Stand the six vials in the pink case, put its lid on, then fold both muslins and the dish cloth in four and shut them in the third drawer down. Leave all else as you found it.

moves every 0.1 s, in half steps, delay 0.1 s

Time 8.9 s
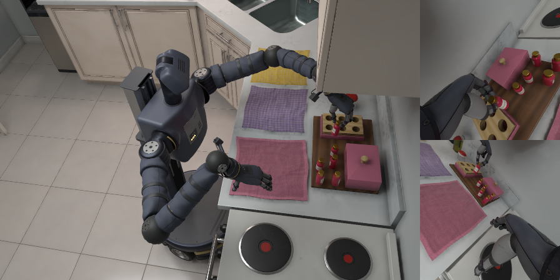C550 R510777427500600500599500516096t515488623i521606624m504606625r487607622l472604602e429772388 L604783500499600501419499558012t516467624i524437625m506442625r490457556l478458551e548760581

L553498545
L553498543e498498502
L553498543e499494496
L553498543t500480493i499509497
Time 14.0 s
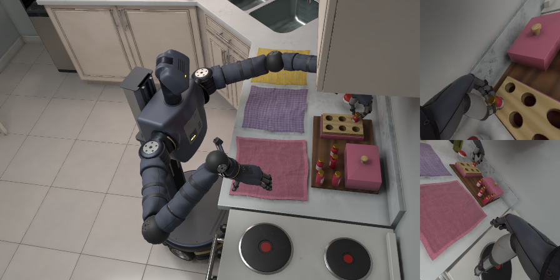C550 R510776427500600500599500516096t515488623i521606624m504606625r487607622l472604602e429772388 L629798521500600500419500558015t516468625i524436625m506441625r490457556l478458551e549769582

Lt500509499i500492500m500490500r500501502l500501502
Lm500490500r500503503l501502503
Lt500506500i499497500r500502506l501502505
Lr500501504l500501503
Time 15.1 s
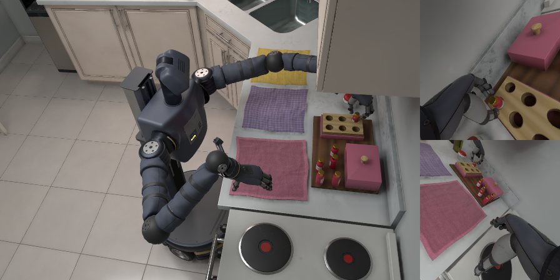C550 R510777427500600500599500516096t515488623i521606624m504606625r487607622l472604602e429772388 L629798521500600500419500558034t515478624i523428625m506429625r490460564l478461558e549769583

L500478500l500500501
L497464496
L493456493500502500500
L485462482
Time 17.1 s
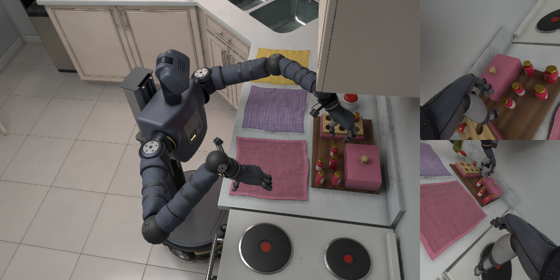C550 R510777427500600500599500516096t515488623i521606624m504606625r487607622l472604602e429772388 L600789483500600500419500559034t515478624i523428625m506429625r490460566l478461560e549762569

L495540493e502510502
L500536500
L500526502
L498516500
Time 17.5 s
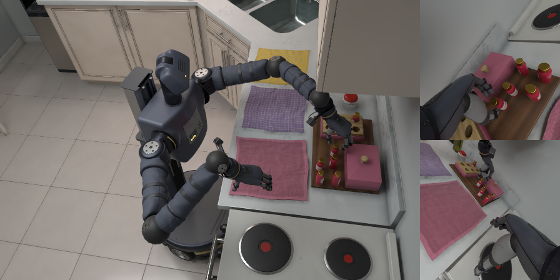C550 R510777427500600500599500516096t515488623i521606624m504606625r487607622l472604602e429772388 L598797481500600501419499559034t515478624i523428625m506429625r490460566l478461560e549765569

hold
L500500500
hold
Lt500499500
Lt500495500i500504500m501504500
Lt500495500
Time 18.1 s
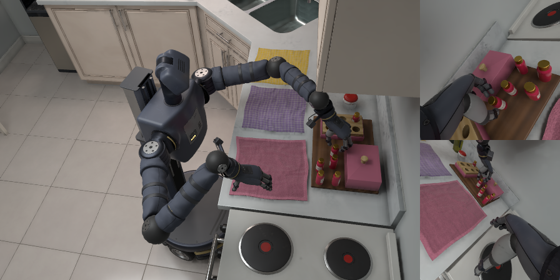C550 R510777427500600500599500516096t515488623i521606624m504606625r487607622l472604602e429772388 L598799481500600500419500559034t515478624i523428625m506429625r490460566l478461560e550766569

Lt500495500i500504500m500504500
Lt500495500i500504500m500504500
Lt500496500i500504500m500504500
Lt499496500i500504500m500504500
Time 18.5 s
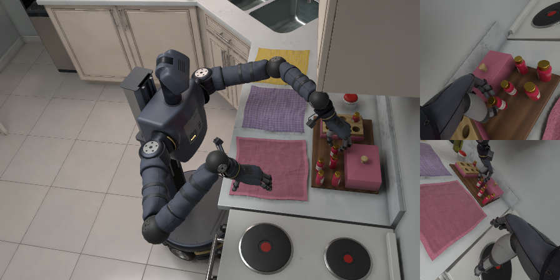C550 R510777427500600500599500516096t515488623i521606624m504606625r487607622l472604602e429772388 L598799481500600500419500559023t516472625i523433625m506434625r490460566l478461560e550766569

Lt499496500i500504500m500504500
Lt500495500i500504500m500504501
Lt500500499i500499500m500504501
Lt501495498i500502499m500501499
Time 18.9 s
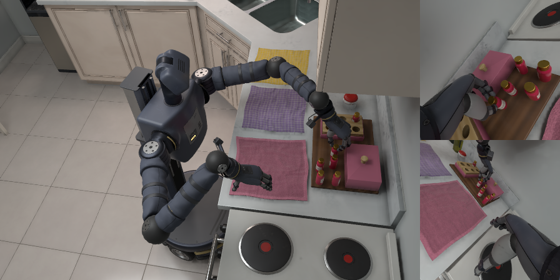C550 R510777427500600500599500516096t515488623i521606624m504606625r487607622l472604602e429772388 L598799481500600500419500559016t515468625i524437626m507438625r490460566l478461560e550766569

Lt501487496i499506498m499504497r500500498l501500498
Lt501484495i499508498m499505497r500500497
Lt501486496r500500497l501500497
Lr500500497
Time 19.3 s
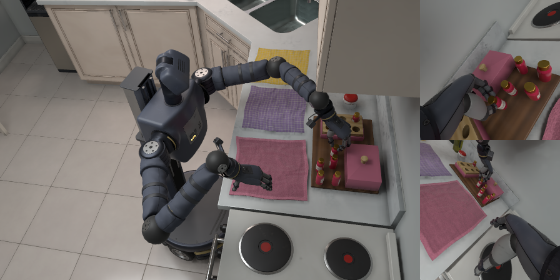C550 R510777427500600500599500516096t515488623i521606624m504606625r487607622l472604602e429772388 L598799481500600500419500559013t515466624i524437625m506439625r490460564l479461558e550766569

Lr500500497l501500497
Lr500500497
hold
Lt502486496i498509498m500506498r500499497l500500498
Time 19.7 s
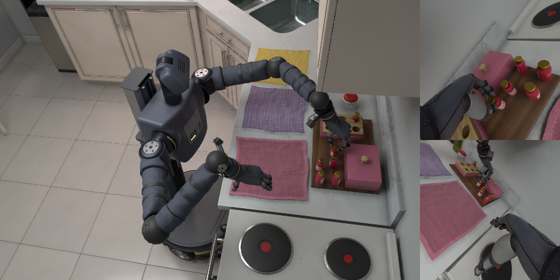C550 R510777427500600500599500516096t515488623i521606624m504606625r487607622l472604602e429772388 L598799481500600500419500559013t514466624i524437625m506439625r490460561l479461555e550766569

Li498509497m500506497l500500498
L500492500t502485495r500499497
L500478500l500499498
L500460500r500499498
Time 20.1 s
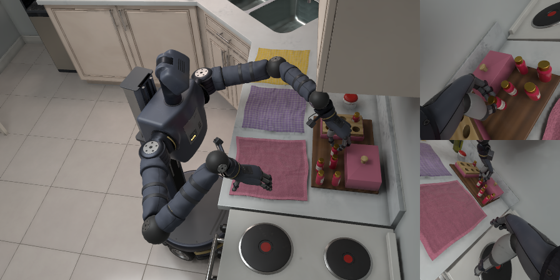C550 R510777427500600500599500516096t515488623i521606624m504606625r487607622l472604602e429772388 L598798481500600500419499559012t514466624i524438625m506440624r490459558l479461553e550766569

L500444500
L501440506498498500500
L504448516r499498499l500499500
L513466531t502484495i499510497
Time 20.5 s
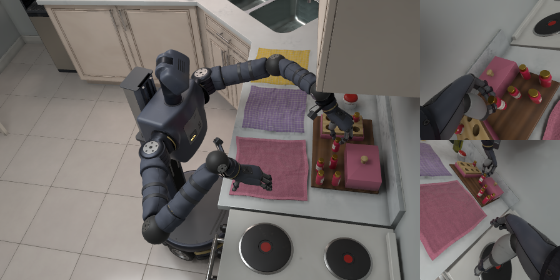C550 R510777427500600500599500516096t515488623i521606624m504606625r487607622l472604602e429772388 L598787481500600500419500558012t514466624i524437625m506440624r490459556l479459551e549761567

L519482546t502482494i498511496m500507497
L522494555
L525498557e498500543
L525498559
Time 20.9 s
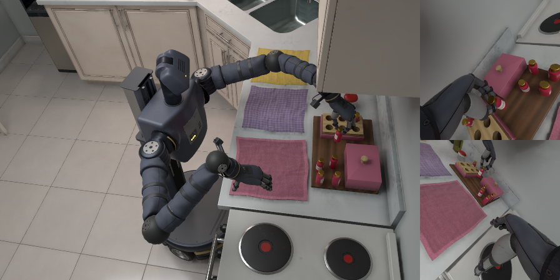C550 R510777427500600500599500516096t515488623i521606624m504606625r487607622l472604602e429772388 L602784491499600499419500558012t514466624i523438625m506440624r490457556l478459551e549761573

L523498559
L523500559
L525500559
L525498559
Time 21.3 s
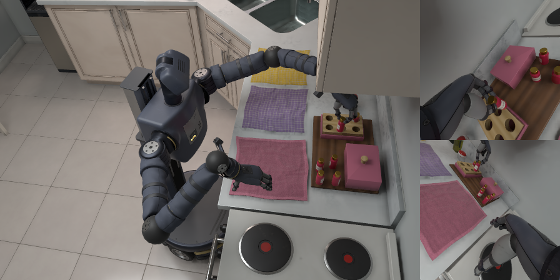C550 R510777427500600500599500516096t515488623i521606624m504606625r487607622l472604602e429772388 L608783504499600499419500558012t514466624i523438625m506440624r490457556l478459551e548762582

L525498559
L525498559
L523500557e492498531
L519506550
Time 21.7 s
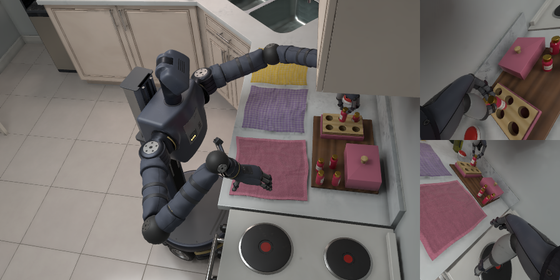C550 R510777427500600500599500516096t515488623i521606624m504606625r487607622l472604602e429772388 L613783517499600499419500558012t514466624i523438625m506440624r490457556l478459551e547763589

L515510536
L509516519
L503518506
L498514500
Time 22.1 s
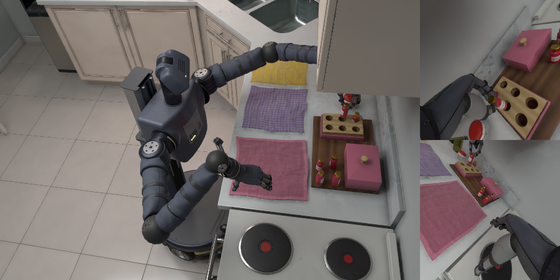C550 R510777427500600500599500516096t515488623i521606624m504606625r487607622l472604602e429772388 L616786524499600499419500558012t514466624i523438625m506440624r490457556l478459551e546764594

L498506500
hold
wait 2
L498500498
L493504497
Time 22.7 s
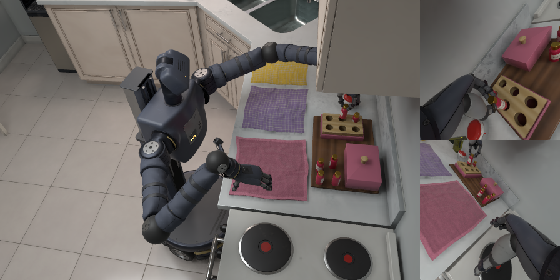C550 R510777427500600500599500516096t515488623i521606624m504606625r487607622l472604602e429772388 L616787524499600500419500558012t514466624i523438625m506440624r490457556l478459551e546765594

L493506497
L498506498
L500508500
L500510500
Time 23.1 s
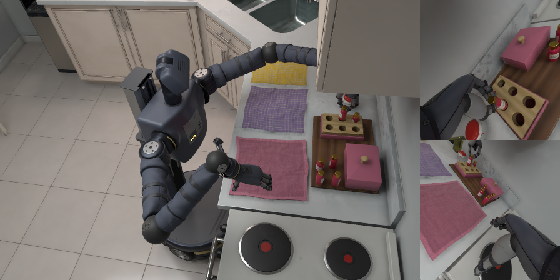C550 R510776427500600500599500516096t515488623i521606624m504606625r487607622l472604602e429772388 L615789523500600500419500558012t514466624i523438625m506440624r490457556l478459551e546766595

L500510500
L500510500
L500512500
L500512502
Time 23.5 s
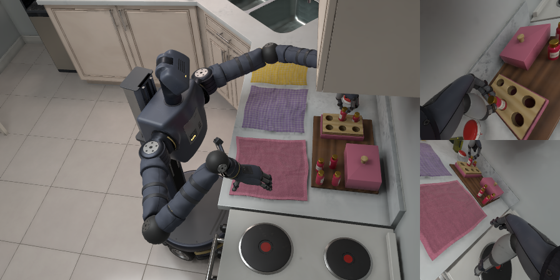C550 R510777427500600500599500516096t515488623i521606624m504606625r487607622l472604602e429772388 L615791523499600500419500558012t514466624i523438625m506440624r490457556l478459551e546767595

L498510502
L498510500
L500510500
L500512500
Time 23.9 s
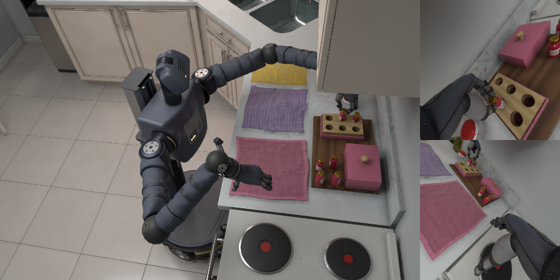C550 R510776427500600500599500516096t515488623i521606624m504606625r487607622l472604602e429772388 L615794523500600500419500558012t514466624i523438625m506440624r490457556l478459551e546768596

L500512500
L500510500
L500510500
L498510500
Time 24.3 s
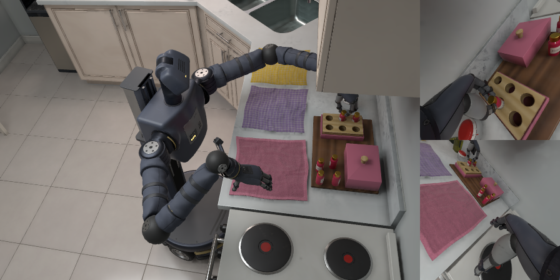C550 R510777427500600500599500516096t515488623i521606624m504606625r487607622l472604602e429772388 L615796523499600500419500558012t514466624i523438625m506440624r490457556l478459551e546769597

L498508500
L500506500
hold
L500502500
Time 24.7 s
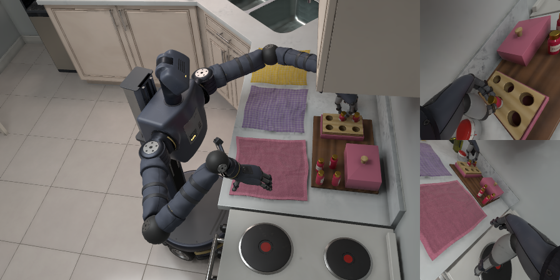C550 R510776427500600500599500516096t515488623i521606624m504606625r487607622l472604602e429772388 L615798523500600499419500558012t514466624i523438625m506440624r490457556l478459551e546770597

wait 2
Lt501487496i499508497m500505498
Lt500496499i500502499m500501499
Lt500501500i500499500m500499500
Lt500502500i500498500m500498500
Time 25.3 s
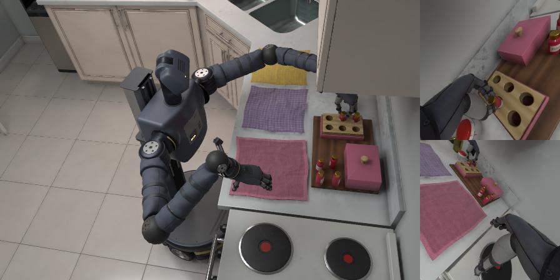C550 R510776427500600500599500516096t515488623i521606624m504606625r487607622l472604602e429772388 L615798523500600500419500558013t514466624i524437625m506440624r490457556l478459551e546770597

Lt500503500i500497500m500497500
Lt500505500i500496500m500495500r500500501
Lt501509500i500492500m500491501r500501502l500501504
Li500495500r500502506l500501503
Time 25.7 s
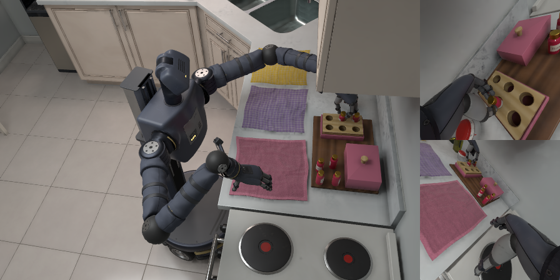C550 R510777427500600500599500516096t515488623i521606624m504606625r487607622l472604602e429772388 L615798523499600500419500558022t514471624i524433625m506435624r490457556l478459551e546770597

Lr500501504l501502506
Lm501499500r500503504l501501504
Lr500502504l501501504
hold
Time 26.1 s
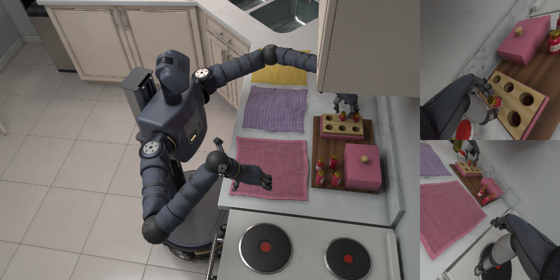C550 R510777427500600500599500516096t515488623i521606624m504606625r487607622l472604602e429772388 L615798523499600500419500558033t515477624i524429625m506429625r490460562l479461557e546770597

hold
L500486500r500499501
L500472498m500499500r500499501
L497460494502502498500r500499501
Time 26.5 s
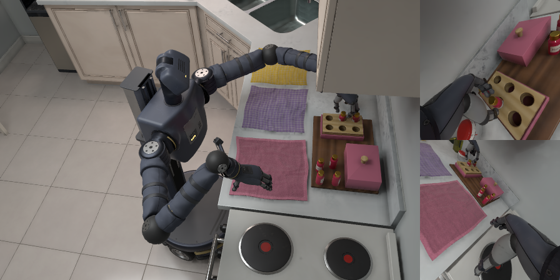C550 R510777427500600500599500516096t515488623i521606624m504606625r487607622l472604602e429772388 L615796523500600499419500558034t515478624i524429625m507429625r490460565l479461559e546770597

L494456487
L488468471r500500501
L481486454e504484475
L480496444e506484469
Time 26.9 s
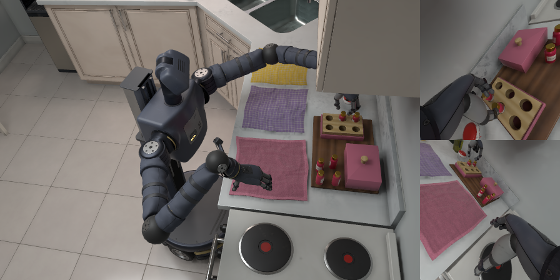C550 R510776427500600500599500516096t515488623i521606624m504606625r487607622l472604602e429772388 L613789519500600500419500559034t515478624i524429625m507428625r490460566l479461559e547767593

L477500443
L477500443
L477500441
L477500441
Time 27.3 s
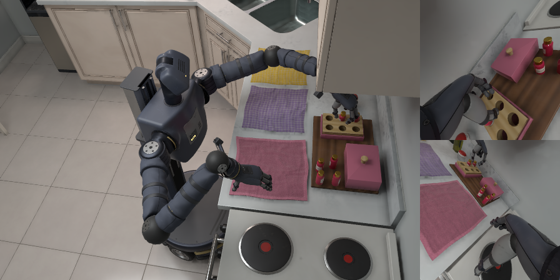C550 R510777427500600500599500516096t515488623i521606624m504606625r487607622l472604602e429773388 L609789506500600500419500559034t515478624i524429625m507428625r490460566l479461559e548764587

L477500441
L477500443
L477502443
L477502443e502490455
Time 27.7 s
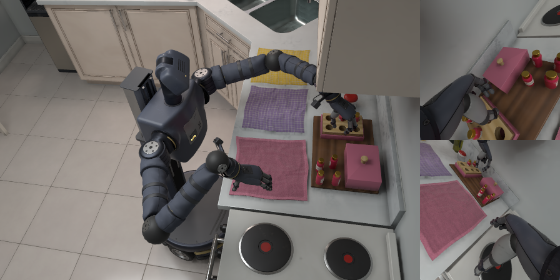C550 R510777427500600500599500516096t515488623i521606624m504606625r487607622l472604602e429772388 L604789493500600500419500559034t515478624i524429625m507428625r490460566l479461559e549763578

L477500443e498486458
L477498443
L477500441
L477502441
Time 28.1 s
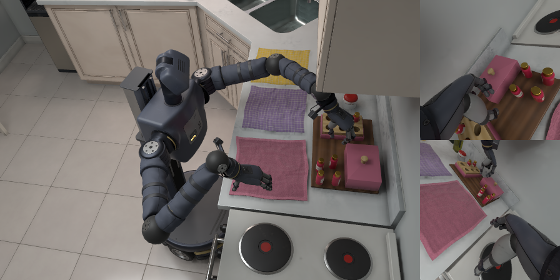C550 R510777427500600500599500516096t515488623i521606624m504606625r487607622l472604602e429772388 L599789481500600500419500559034t515478624i524429625m507428625r490460566l479461559e549761568

L477504443
L483514454
L487526468
L494536485
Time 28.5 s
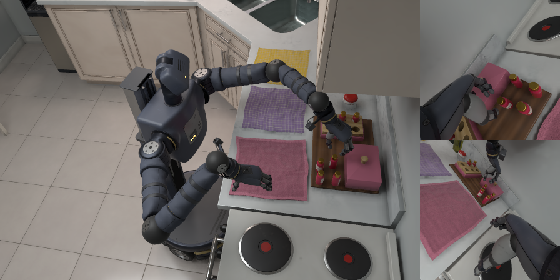C550 R510777427500600500599500516096t515488623i521606624m504606625r487607622l472604602e429772388 L595791469500600501419500559034t515478624i524429625m507428625r490460566l479461559e548761558

L497538496
L500532502
L500522502
L500512500
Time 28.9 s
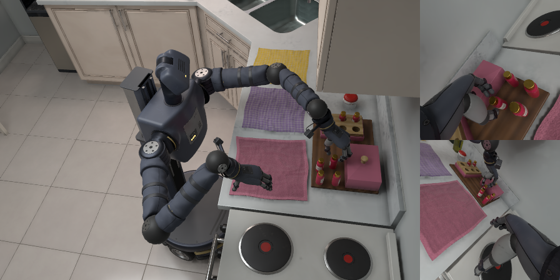C550 R510777427500600500599500516096t515488623i521606624m504606625r487607622l472604602e429772388 L594798468500600500419500559034t515478624i524429625m507428625r490460566l479461559e548765558

hold
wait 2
Lt500495500i500504500m500505500
hold
Li500504500m500505500
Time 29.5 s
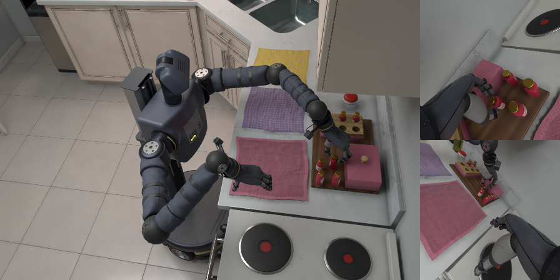C550 R510777427500600500599500516096t515488623i521606624m504606625r487607622l472604602e429772388 L594799468500600500419500559032t515477624i524430625m507429625r490460566l479461559e549766558

Lt500496500i500504500m500505500
Lt500496500i500504500m500505500
Lt500496500i500504500m500505500
Lt500496500i500504500m500505500
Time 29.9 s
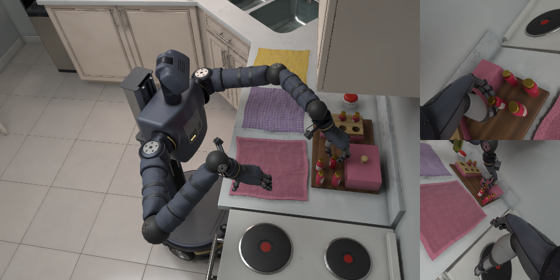C550 R510777427500600500599500516096t515488623i521606624m504606625r487607622l472604602e429772388 L594799468500600500419500559020t515471624i524435625m507436625r490460566l479461559e549766558

Lt500496500i500504500m500505500
Lt500499500i499500500m500501500
Lt501492497i499502499m499503498r500500499
Lt502484495i499506498m499506497r500500497l500500498
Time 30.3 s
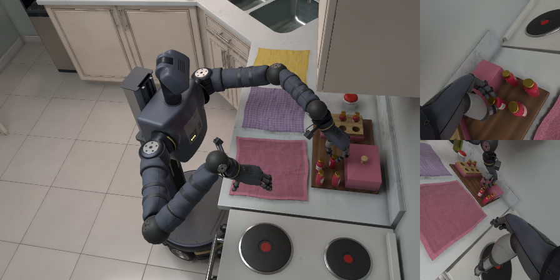C550 R510777427500600500599500516096t515488623i521606624m504606625r487607622l472604602e429772388 L594799468500600500419500559016t515469625i524438626m507440626r490460566l479461559e549766558

Lt502480493i499509497m499509496l501500497
Lt501482494m500509496r500500497
Lt501482494i498510497m500510496r500500497l501499497
Lr500500497
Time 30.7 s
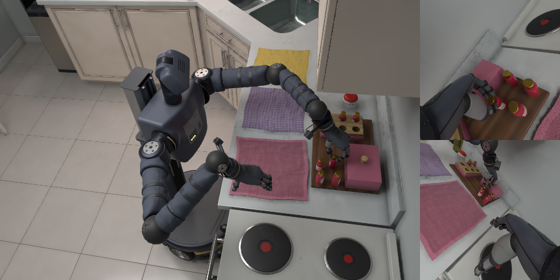C550 R510777427500600500599500516096t515488623i521606624m504606625r487607622l472604602e429772388 L594799468500600500419500559013t515467624i524438625m506440625r490460563l479461557e549766558

Lr500500497l500500498
Lr500500497l500500498
hold
hold
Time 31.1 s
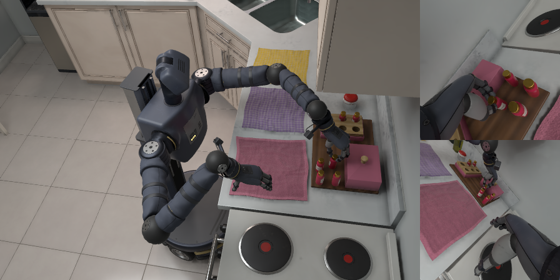C550 R510777427500600500599500516096t515488623i521606624m504606625r487607622l472604602e429772388 L594799468501600500419500559013t515467624i523438625m506440625r490460559l479460553e549766558

L500486500r500499498l500499498
L500472500e495480497
L500452500
L498442502r499498499l500499499
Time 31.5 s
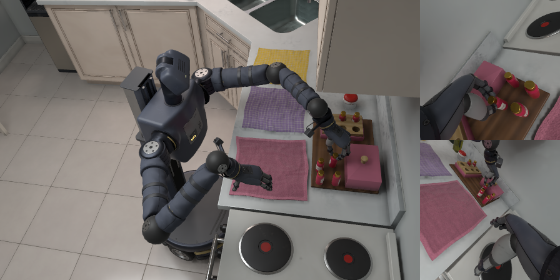C550 R510777427500600500599500516096t515488623i521606624m504606625r487607622l472604602e429772388 L594796468500600500419500559013t515467624i523438625m506440625r490460557l478459551e548764557

L499444508
L501452518500500502500
L501470536
L500486553
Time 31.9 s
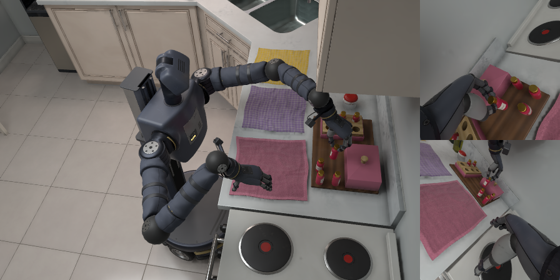C550 R510777427500600500599500516096t515488623i521606624m504606625r487607622l472604602e429772388 L594784471500600500419500559013t515467624i523438625m506440625r490458556l478458551e547759557

L499494563
L499496563e504502566
L499498563e501500564
L497498563500500500500e499500563
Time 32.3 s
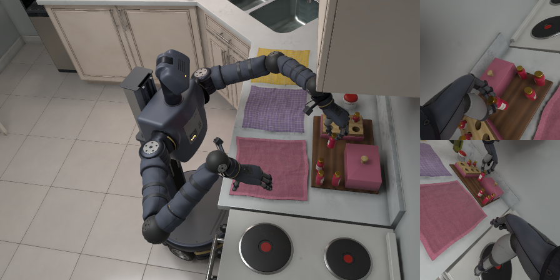C550 R510776427500600500599500516096t515488623i521606624m504606625r487607622l472604602e429772388 L594783484500600500419500559013t515467624i523438625m506440625r490458556l478458551e548759569

L497498563
L499498563
L503498564
L505500564
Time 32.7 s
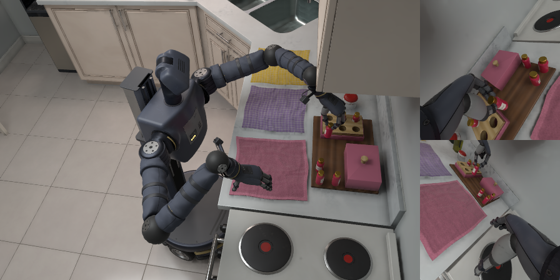C550 R510777427500600500599500516096t515488623i521606624m504606625r487607622l472604602e429772388 L594783498500600500419500559013t515467624i523438625m506440625r490458556l478458551e548760582

L509500561
L515500560
L521498558
L523498557
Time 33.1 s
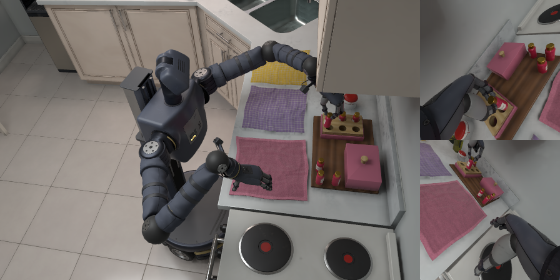C550 R510776427500600500599500516096t515488623i521606624m504606625r487607622l472604602e429772388 L596783511500600500419500559013t515467624i523438625m506440625r490458556l478458551e546762593

L523500557
L522504555e487504536
L517508544
L511512531t500482494r500499500
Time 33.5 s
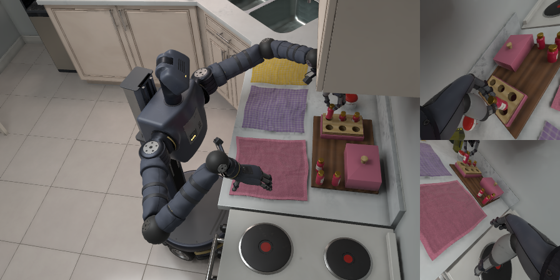C550 R510777427500600500599500516096t515488623i521606624m504606625r487607622l472604602e429772388 L601783523500600500419500559013t515467624i523438625m506440625r490458556l478458551e544764601

L504518514
L501516504
L500510500
hold
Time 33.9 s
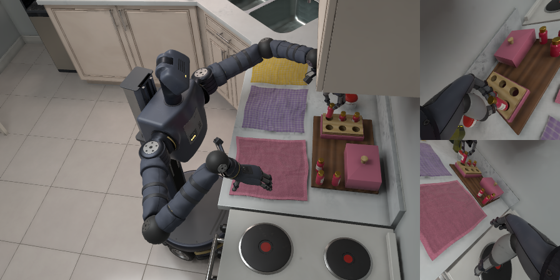C550 R510777427500600500599500516096t515488623i521606624m504606625r487607622l472604602e429772388 L602787526500600500419500559013t514467624i523438625m506440625r490457556l478458551e543766604

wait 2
L500502498
L504504497
L504506497
L502506500
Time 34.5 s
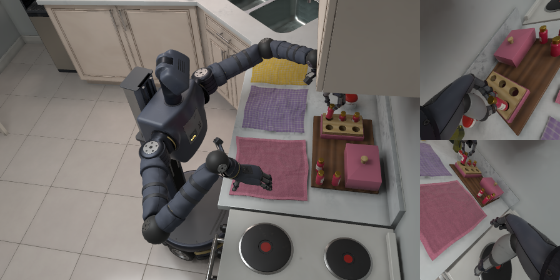C550 R510776427500600500599500516096t515488623i521606624m504606625r487607622l472604602e429772388 L602788526500600500419500559013t514467624i523439625m506440625r490457556l478458551e543766604

L500506500t503482494m499510495
L500508502
L500510500
L498512500
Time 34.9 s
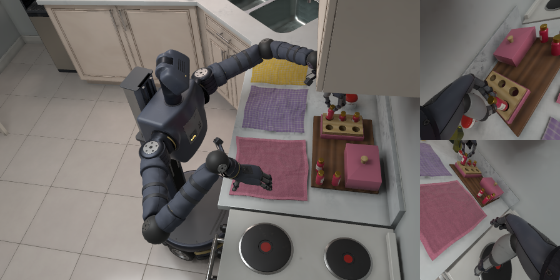C550 R510777427500600500599500516096t515488623i521606624m504606625r487607622l472604602e429772388 L603789526500600500419500559012t514467624i523438625m505440625r490457556l478458551e543767604

L498512500
L500510500
L500510500
L500512500
